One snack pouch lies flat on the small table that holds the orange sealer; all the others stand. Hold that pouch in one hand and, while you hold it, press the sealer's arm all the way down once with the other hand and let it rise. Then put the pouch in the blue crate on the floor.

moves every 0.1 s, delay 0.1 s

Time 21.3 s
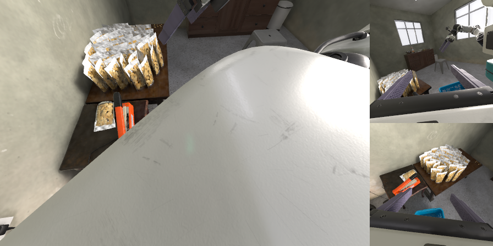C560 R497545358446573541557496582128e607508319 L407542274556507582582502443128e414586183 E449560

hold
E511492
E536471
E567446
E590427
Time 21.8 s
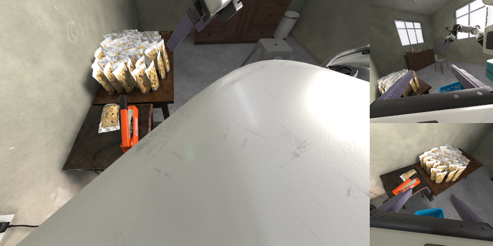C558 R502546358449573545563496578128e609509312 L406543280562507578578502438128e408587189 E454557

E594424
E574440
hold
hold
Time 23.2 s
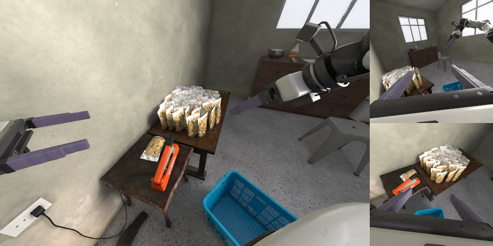C539 R551556341471573562589496546128e631518255 L434558316584511553554501416128e398597225 E477538

L506531544495486506500
L506531544495486506500e512504511
L505530544495486505500e514504513
L505531543495486505500e514503513
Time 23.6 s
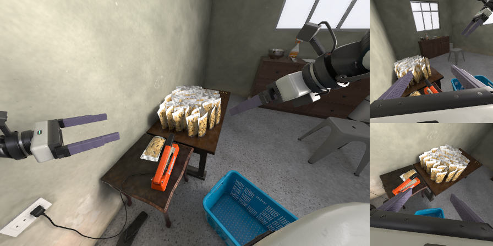C539 R551556341471573562589496546128e631518255 L436571335571522567569500427128e402598229 E477538

L505530543495485506500e514501515
L505530543495485506500
L505530543495486506500
L504531542495486505500
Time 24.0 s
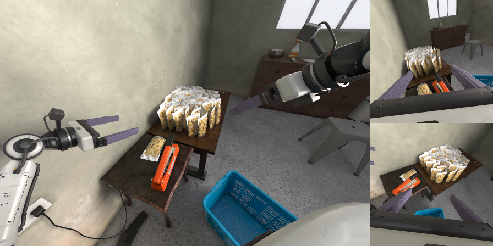C539 R551556341471573562589496546128e631518255 L438585354554533578582501443128e408599236 E477538

L504530542495486505500
L504530542495486506500
L504530542495486506500
L504530542495486505500
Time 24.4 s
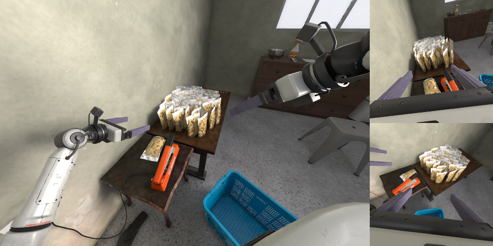C539 R551556341471573562589496546128e631518255 L440598372535543584591504460128e417597246 E477538

L504530541495485505500
L505527537495487505500
L504522530496489504500e521475526
L502515521497492503500e512477519
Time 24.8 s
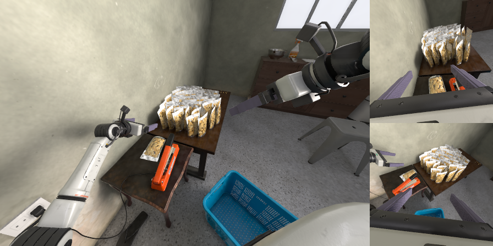C539 R552556341471573562589496546128e631518255 L442611389515551585597509478128e429589258 E477538

L500507510e505488510
hold
L499500500
hold
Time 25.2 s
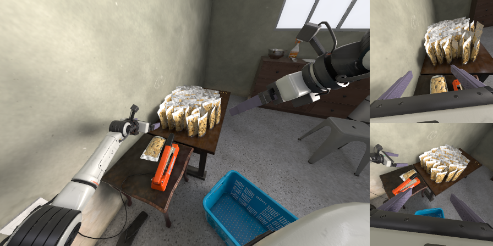C539 R551556341471573562589496546128e631518255 L443615395507553584598511484128e432583263 E477538

R500501500 L499501500
R500505500e500505500 L500505500e500505500
R500510500e500510500 L500511500e500511500
R500515500e500516500 L500516500e500516500
R500520500e500519500 L500520500e500519500
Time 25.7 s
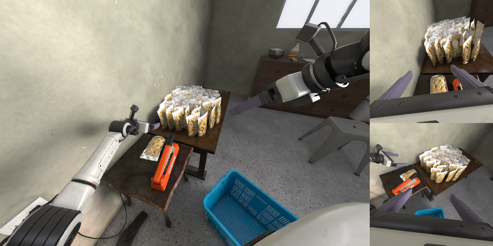C538 R552554341472573562589496545128e630516254 L444614396509553584598511483128e431582265 E477538

R500525500e500521499 L500524500e501521500
R500525500e500521499 L500526500e501521500
R500522500e500520500 L500522500e501520500
R500518500e500519500 L500518500e500519500
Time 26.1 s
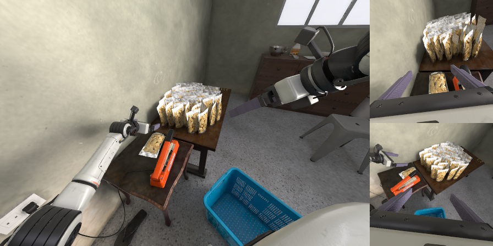C538 R553555344472573562589496545128e632516258 L445614399508553584598511484128e434581267 E477538

R500519500e500519500 L501518500e500519500
R500519500e500519500 L500518500e500519500
R500520500e500519500 L500519500e500519500
R500519500e500519500 L500519500e500519500
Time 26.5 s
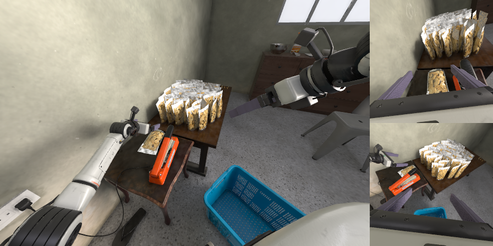C538 R549555342472573562590496544128e627515255 L441614398509553584598511483128e429581266 E477538

R500518500e500519500 L500519500e500519500
R500518500e500519500 L500518500e500519500
R500519500e500519500 L500519500e500519500
R500520500e500519500 L500520500e500519500
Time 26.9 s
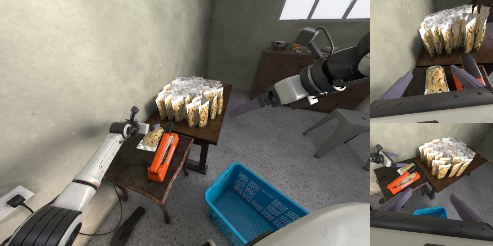C538 R553556339472573562589496545128e631517252 L445615395508553584598511483128e433582263 E477538

R500519500e500519500 L500519500e500519500
R500518500e500519500 L500518500e500519500
R500519500e500519500 L500518500e500519500
R500519500e500519500 L500519500e500519500
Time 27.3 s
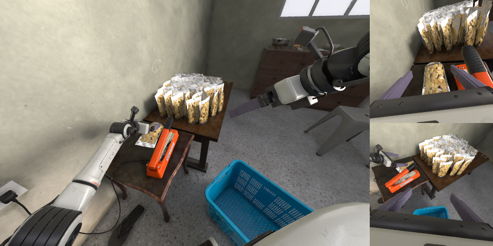C538 R553558339472573562589496545128e631518252 L445617395509553584598511483128e433584263 E477538

R500519500e500519500 L500519500e500519500
R500518500e500519500 L500518500e500519500
R500516500e500520500 L500516500e499519501
R500512500e500519501 L500512500e499518501
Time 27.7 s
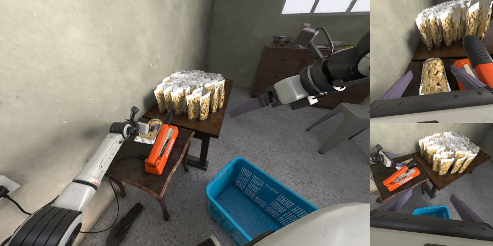C538 R552556340472573562589496545128e631518253 L444615395509553584598511483128e432584264 E477538

R500507500e500512501 L500507500e499511501
hold
hold
hold
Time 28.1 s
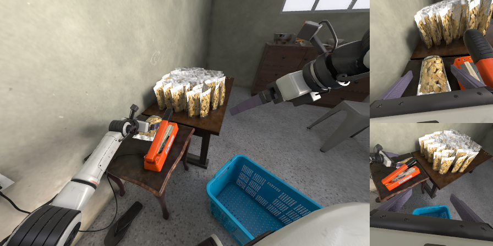C538 R553554340471573562589496545128e632516254 L444612394508553584598511484128e433581262 E477538

hold
hold
L497510503500498496460
L494518505501496493460e498496502
L494522505501495492460e497494503
